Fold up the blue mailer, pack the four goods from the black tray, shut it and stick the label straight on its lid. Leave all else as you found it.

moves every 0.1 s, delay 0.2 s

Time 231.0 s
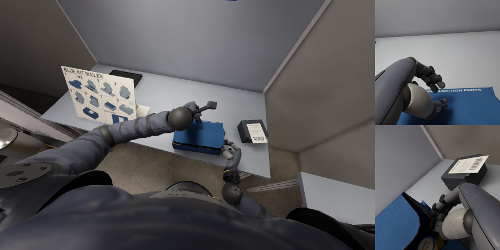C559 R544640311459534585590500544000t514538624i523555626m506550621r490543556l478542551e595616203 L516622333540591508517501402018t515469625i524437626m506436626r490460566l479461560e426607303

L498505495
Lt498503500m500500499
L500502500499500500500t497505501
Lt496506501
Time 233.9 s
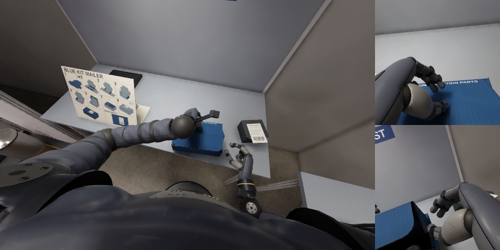C559 R549632300455538580569457559019t515530624i524564625m506563625r490539564l478539559e613602201 L516625329540591507517500402021t514473625i524437626m506436625r490460566l479461560e425609301

R498494495507491485500 L499501500
R497495495506491485500
R496495495506491485500 L499501499t499500499
R495494495507491485500
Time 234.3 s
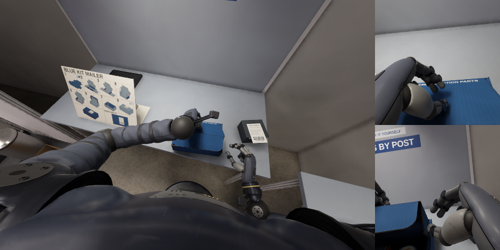C559 R548629298453541578548437562019t515530624i524564625m506563625r490540566l478539559e619596203 L516626329540591507517500402019t515471625i524437626m506436625r490460566l479461560e425609301

R494495495506491485500
R493496496506491484500
R493495496506491484500 L499501499
R492495496506491485500
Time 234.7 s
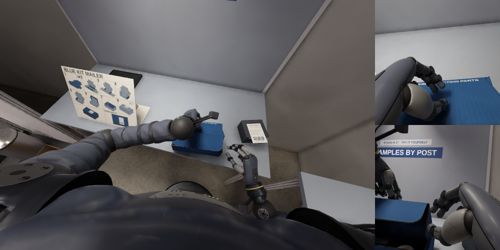C559 R546627295453545576523424560019t515530624i524564625m506563625r490540566l478539559e623591205 L515626329540591507517500402018t515469624i524437626m506436625r490460566l479461560e424609300

R490496496506491485500
R489496497506491485500 L499501499t498502501
R488497497506491485500
R487497497506491484500 L499502499
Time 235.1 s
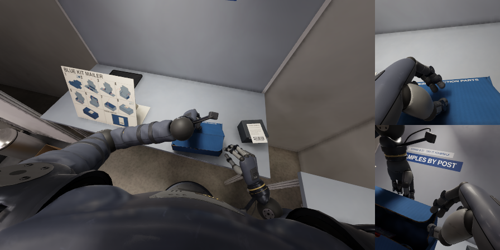C559 R542626294454550574496416554019t515530624i524564625m506563625r490540566l478539559e626588207 L515626329540591507517500402017t516469624i524437626m506436625r490460566l479461560e424609300

R486497498506491484500
R485497499506491484500 Lt497503501
R484497499506491485500 L499501499
R483498500506491485500
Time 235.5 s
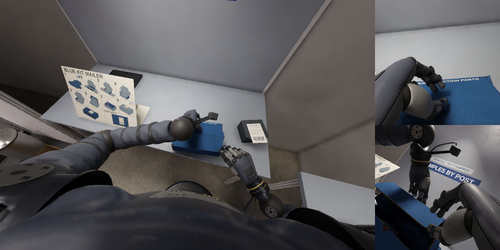C559 R536625293458555572465416543019t515530624i524564625m506563625r490540566l478539559e627587210 L515626328540591507518500402017t516469624i524437626m506436625r490460566l479461560e424610300

R481498501506492484500 L499502499t496503500
R480498502505492484500
R479499503505492485500 L499501499t496503500
R478499504506492486500
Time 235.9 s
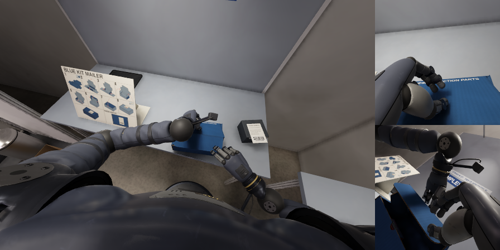C559 R530624293461557572444423531019t515530624i524564625m506563625r490540566l478539559e626589210 L515627328540591507518500402017t516469625i524437626m506436625r490460566l479461560e423610300

R478498505506493487500e429548450 L499501499
R480500504505494487500e427542461 L499501498
R488503504503497490500e454524483
R496501503501498496500 L500501500t497504500
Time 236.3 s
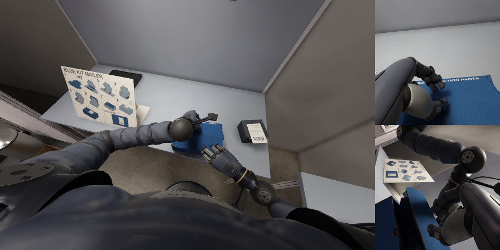C559 R519623295466559573425437517018t515530624i524564625m506563625r490540566l478539559e599609193 L515627328540591507518500402017t515469624i524437626m506436625r490460566l479461560e423610299

hold
hold
Lt498503501
R499500499
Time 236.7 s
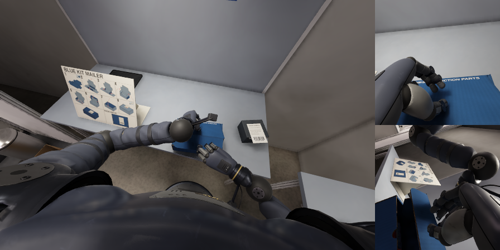C559 R518624296468560573420441514018t515530624i524564625m506563625r490540566l478539559e595611192 L515627328540591507518500402018t514470624i524437626m506436625r490460566l479461560e423610299

R499505500t500504500i500495500m500495500 L500501499500499500500t499503501
R500518502500499500500 L500503498
R501529506i500495500m500495500 L500506496500499500500t499502501
R503534513t500503500i500495500m500495500e524498531 L500506495
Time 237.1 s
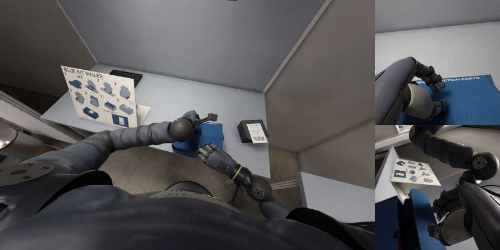C559 R518625296468560573420441513017t515531624i524563625m506562625r490540566l478539559e596611193 L515627328540591507518500402018t514470624i524437626m506436625r490460566l479461560e424610299

R504531517t500503500i500495500m500495500e513503527 L500506496
R504522516i500495500m500495500e499507514 L499505496t500503500
R502513512t500502501i500495500m500495500 L499505496
R501508508t500503501i500496500 L500505496t501502500
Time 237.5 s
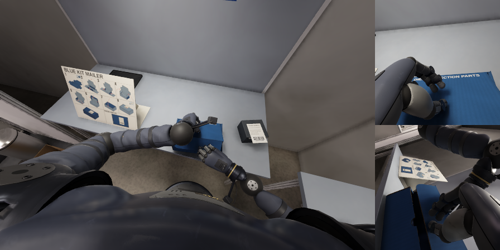C559 R518638301467560573420441513004t515536624i524556626m506555625r490540566l478539559e604611203 L514629326540591508519500402018t513470625i524437626m506436625r490460566l479461560e423611298

R501505506t500504501 L499505497
R501503503t500506500 L500506497
R501503500t501507498i499497499m500496499 L500508496
R500502498t501511496i498495498m500494497r500500497l501500498 L500509496
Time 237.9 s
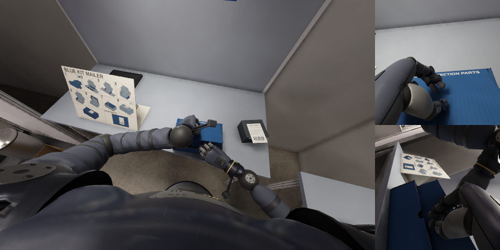C559 R519642305467560573420441513000t515539625i524551626m506551626r490540566l478539559e601614205 L514632324540591508519500402018t515469624i524437626m506436625r490460566l479461560e422612296

R499500494t501513495i498494498m500494497l501500497 L500509496
R498497486t501508497i499496498m500497498r500500497 L499510495e497501498
R499495480t500502499i500499500m499500500r500500497l501500497 L499511494t499505501
R504494478i500499499l500500498 L499511494
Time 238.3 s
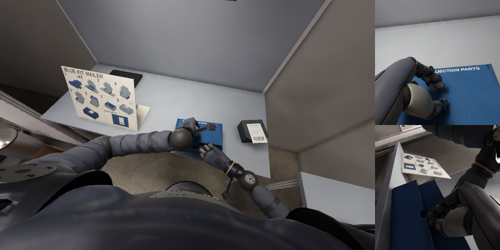C559 R519643303467560573420441513000t515542624i523550625m507549625r490540564l479539558e600614203 L514634323540591508519500402016t515468624i524437626m506436625r490460566l479461560e422613295

R513495480t500503499i499498499m500499499r500501498l500501499 L499510495
R525497486m500498499r500501500 L500511495t498505501
R535499492 L500511496
R541501494 L500510497
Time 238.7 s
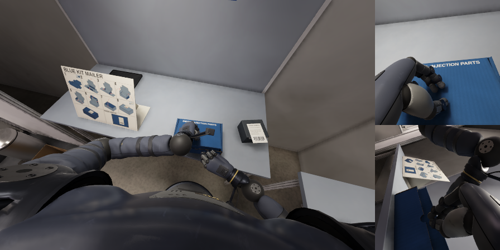C559 R521641294468560573420441513000t515541624i524550625m506550625r490540561l479540555e600609193 L513638321540591508519500402017t516469624i524437626m506436625r490460566l479461560e420613293

R541501494r499500500e500485482 L500509498
R536500495e500488487 L500508498t500498499
R526500497e501492492 L499506498t501497499m500502500
R512500499 Lm500502501
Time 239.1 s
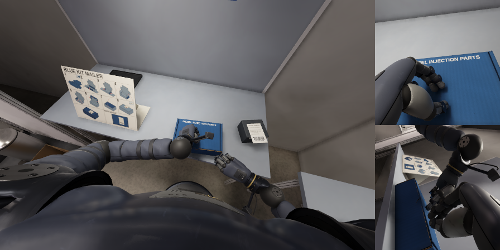C559 R538640291467560573420441513000t515541624i524550625m506550625r490541561l479540555e600602184 L513643319540591508519500402022t514473625i524437626m506435625r490460566l479461560e419615291

R503500500
Lt500499500
hold
Lm499502500
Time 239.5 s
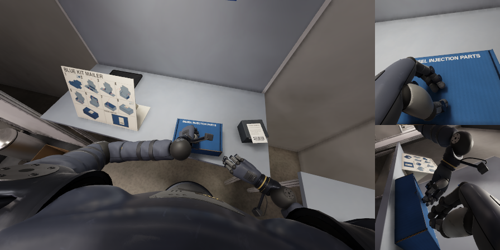C559 R545640290467560573420441513000t515541624i524550625m506550625r490541561l479540555e600600182 L513643319540591508519501402019t515471624i524437626m507436625r490460566l479461560e419615290

hold
R499501500
hold
L500503499
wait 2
Ri500499500
Rt500494501i502511503m500497497
Rt500480503i500528504m499488479r500500501
Rt498461502i495545501m499489462r500500502l500500501 Lm499502500
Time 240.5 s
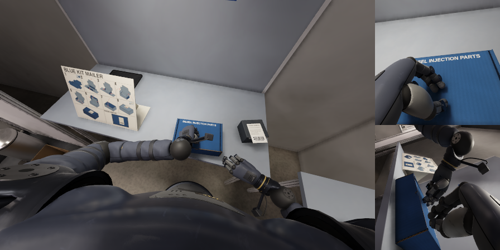C559 R545641290467560573420441513000t515541624i524551625m506550625r490541561l479540555e600600182 L513643319540591508519501402018t515470624i524437626m506436625r490460566l479461560e419615291

Rt500461499i491542496m500498457r500499503l500500502
Rt501468497m501504474r500499503
Rt501480496i495513496r500500502l500500502
Rm501502497r500500502
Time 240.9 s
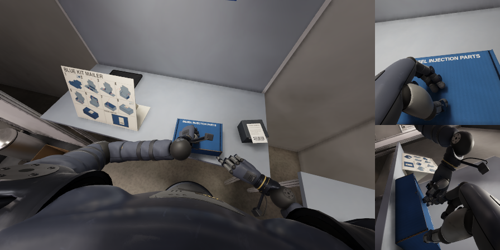C559 R545641290467560573420441513043t514508627i520593628m505538587r490540563l478540556e600600182 L513643319540591508519501402018t515470624i524437626m506436625r490460566l479461560e419615291

Rm500502497
Rl500499501
R503500501500501501500t500508501i500493501l501499501 L499499500499501501500t500495500i500506500m500506500
R511501503500505504500t500516501i500489501 L497487502500505502500m500505500
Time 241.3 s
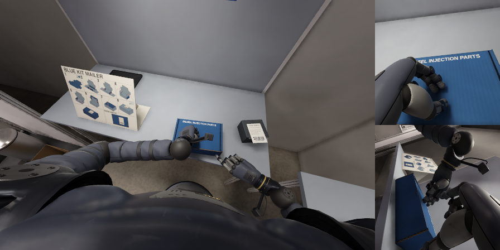C559 R545641290467560573420441513071t515488623i515605624m506543575r490540565l478540558e600600182 L513643319540591508519501402018t515470624i524437626m506437625r490460566l479461560e419615291

R518503504501508507500t500515501i500488501 L495479505502510502500t500495500m500504500e489485514
R520503505501509508500t500512500i500487500 L492484508502514503500t500497499i499503499m500502499l500500499
R520503505501509508500t500513500i500487500 L490492509502517504500t500499500i500500499m500501500
R521503506501509509500t500514500i500488500 L490496510503518505500t500499500
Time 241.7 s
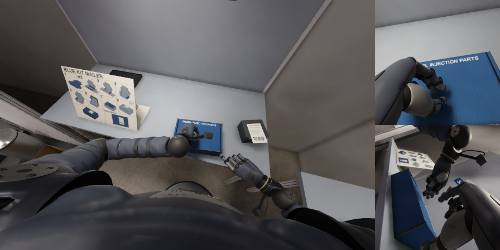C559 R550641291469557576426435519050t515503624i515593625m506544574r490540566l479539559e593602179 L512638320538592506508503400007t515465624i524443626m506442625r490460566l479461560e415609295

R521502506501509509500t500512500i500487500 L490497510503518505500i500499500
R521502506500509508500t500510500i500488500 L490497509503518505500
R520503505500509508500t500498500i500499500 L490497509503518505500
R520503505501510508500t500504499i500495499m500500499r500501499 L490497509503519505500e481475508
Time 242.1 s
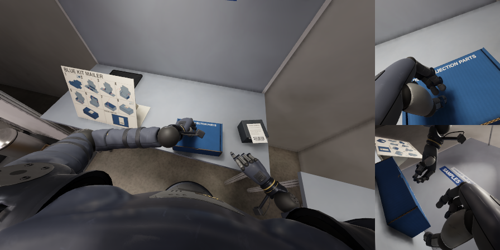C559 R558642294472553580437427526030t515517625i515579625m506544574r490540566l479539559e588605178 L508637324532595500485506401006t515464624i524443625m506442625r490460566l478461559e407603298

R521502505501510508500t500503500i500496500m501500500r500501500 L490497509503519504500e482474508
R520502505501509508500t500504500i500496500 L490497509503518504500e485476506
R520503506501509508500t499500500i500501500m500500501r500500501 L491497509503517505500e487477506
R521503506501509508500t500507499i500493499m500500499r500500499l500500499 L491497508503518505500
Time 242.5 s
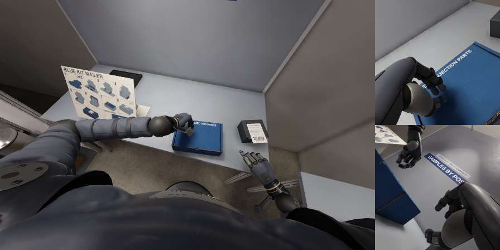C559 R569643296478548585452419534020t515522624i515571625m506544574r490540566l479539559e580608178 L503635328524597497454508411006t515464624i523443625m506442625r490460566l478461559e398589302

R520503505500509509500t500501500i500499500m499500500r500499500l500500501 L490498509503518505500
R520502505500510509500t501507499i501493499m500500499r500500499l500500499 L490498509503518505500
R520502506501510508500t500499501i500502501m500500501r500500501l500500501 L490497508502518505500
R520502506501509508500 L491497508502518505500
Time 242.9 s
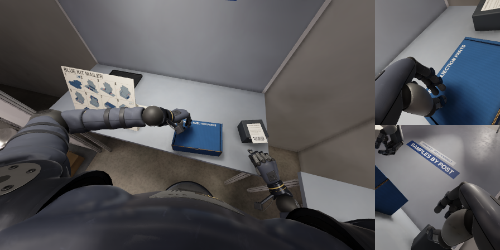C559 R577644298483545587466414538015t515526624i516567625m506544573r490540565l479539559e576611180 L499634331517599496434508425006t515463624i523443625m506442625r490460566l478461559e394582304

R521502505501509508500i499503501 L490497509503518505500
R521503506501509508500i499501500 L491497508503518505500
R520503505500509508500 L491497508503518505500
R517502505500508507500 L490498508503518505500
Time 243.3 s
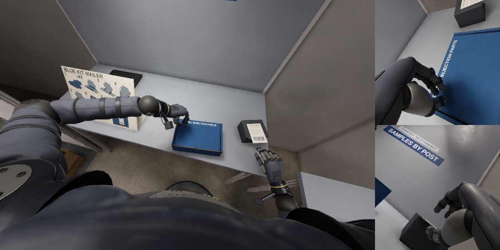C559 R587645301491542590485410540016t515525625i515569626m506543574r490540566l479539560e571615183 L494633336507600497414504449006t515463624i523443625m506442625r490460566l478461559e392572307

R513501504500507505500 L491498507503516504500
R507500502501504503500
hold
R500500500500500500500
